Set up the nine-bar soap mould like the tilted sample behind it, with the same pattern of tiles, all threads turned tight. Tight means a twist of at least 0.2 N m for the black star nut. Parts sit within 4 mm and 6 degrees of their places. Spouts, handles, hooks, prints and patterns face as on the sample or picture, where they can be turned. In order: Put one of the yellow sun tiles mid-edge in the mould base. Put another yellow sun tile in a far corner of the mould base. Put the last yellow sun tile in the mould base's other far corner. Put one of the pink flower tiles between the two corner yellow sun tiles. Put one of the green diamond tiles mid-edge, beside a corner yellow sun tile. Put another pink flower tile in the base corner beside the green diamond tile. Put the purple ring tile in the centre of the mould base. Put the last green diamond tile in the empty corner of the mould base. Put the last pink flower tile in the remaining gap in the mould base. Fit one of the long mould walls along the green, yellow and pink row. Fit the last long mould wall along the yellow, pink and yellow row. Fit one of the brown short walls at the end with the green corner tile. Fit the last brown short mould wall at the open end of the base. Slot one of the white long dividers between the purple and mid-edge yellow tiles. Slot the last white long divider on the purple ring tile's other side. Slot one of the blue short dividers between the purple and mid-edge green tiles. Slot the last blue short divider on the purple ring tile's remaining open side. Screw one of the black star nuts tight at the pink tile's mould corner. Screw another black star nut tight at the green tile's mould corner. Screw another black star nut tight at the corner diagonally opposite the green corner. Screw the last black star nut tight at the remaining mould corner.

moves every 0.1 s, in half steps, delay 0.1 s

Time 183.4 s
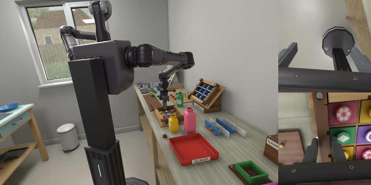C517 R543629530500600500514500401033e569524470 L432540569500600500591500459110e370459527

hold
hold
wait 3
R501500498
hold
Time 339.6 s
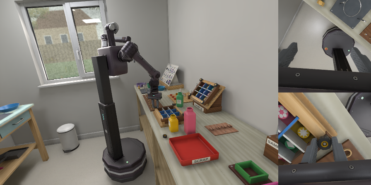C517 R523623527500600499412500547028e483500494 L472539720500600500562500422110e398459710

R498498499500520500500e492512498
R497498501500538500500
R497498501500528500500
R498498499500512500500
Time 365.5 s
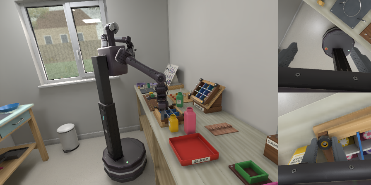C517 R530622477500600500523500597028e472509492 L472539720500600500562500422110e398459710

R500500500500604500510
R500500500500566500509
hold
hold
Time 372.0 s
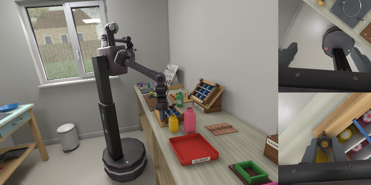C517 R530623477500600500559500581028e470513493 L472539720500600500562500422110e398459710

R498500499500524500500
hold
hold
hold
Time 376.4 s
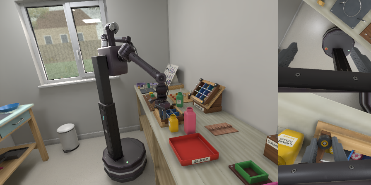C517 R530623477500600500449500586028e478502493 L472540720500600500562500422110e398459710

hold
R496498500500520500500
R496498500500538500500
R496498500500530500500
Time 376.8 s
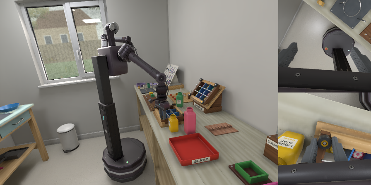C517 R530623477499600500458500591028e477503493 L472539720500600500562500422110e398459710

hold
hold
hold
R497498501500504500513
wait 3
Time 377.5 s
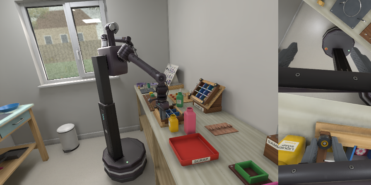C517 R530623477500600500465500594028e476504493 L472539720500600500562500422110e398459711

hold
hold
hold
hold
hold
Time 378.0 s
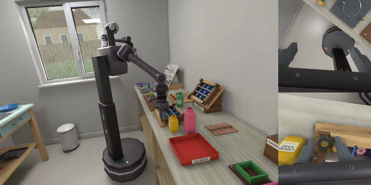C517 R530623477499600500466500594041e476504493 L472539720500600500562500422110e398459711

hold
R497478501
R497454501e479486501
R495426502e471470504
R489408508e465456507
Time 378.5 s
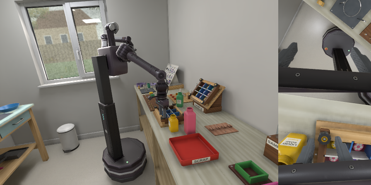C517 R530616477499600500466500594041e474502493 L472539720500600500562500422110e398459710

R472406529e447454512
R458420548
R460446545
R471470532
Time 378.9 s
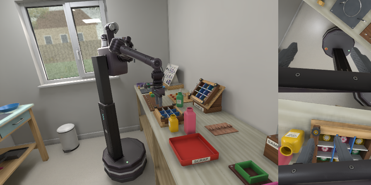C517 R524598484500600500466500594041e462492495 L472539720500600500562500422110e398459711

R479482523e486472511
R481484520e518428522
R481484520e549384540
R479482523e572374556
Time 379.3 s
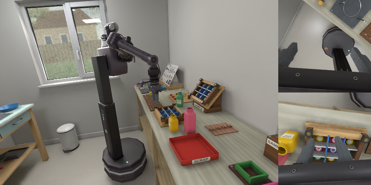C517 R520594489499600500466500594041e460483499 L472539719500600500562500422110e398459710

R479482525e588384571
R477482524e595404579
R481488515e564444555
Re525482521
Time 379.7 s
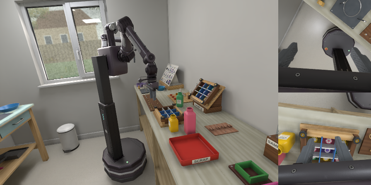C517 R516591494499600500466500594041e478458513 L472540720500600500562500422110e398459710

hold
hold
hold
hold
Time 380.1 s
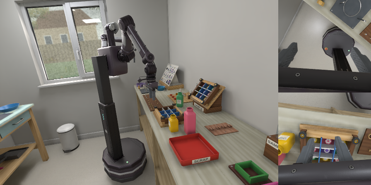C517 R515590494499600500466499594041e481456516 L472539719500600500562500422110e398459710

R501498503
hold
hold
hold
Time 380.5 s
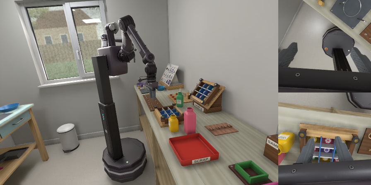C517 R516590494499600500466500594041e481456516 L472540720500600500562500422110e398459710

hold
hold
hold
hold
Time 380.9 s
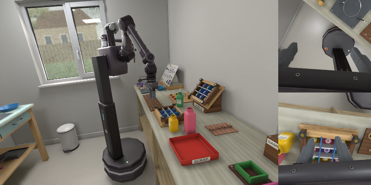C517 R516590494499600500466499594041e481456516 L472539720500600500562500422110e398459710

hold
hold
hold
hold
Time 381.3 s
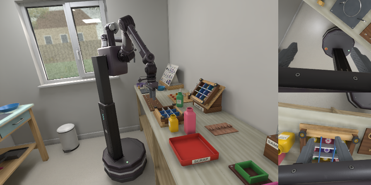C517 R516590494499600500466500594041e481456516 L472539720500600500562500422110e398459710

hold
hold
hold
hold
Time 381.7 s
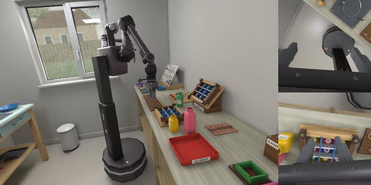C517 R516590494499600500466500594041e481456516 L472539720500600500562500422110e398459710

done
